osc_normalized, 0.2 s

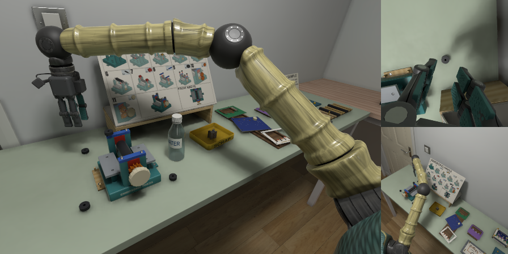R 927 -233 146, -1 0 -100, 38 -92 0, 38. Base. Camera 395 201 458, 25 -83 -49, -95 -32 5

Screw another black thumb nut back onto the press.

[0.011, -0.003, -0.275, 0.005, -0.010, 0.569, 0.31, 0.000, 0.000, 0.000]
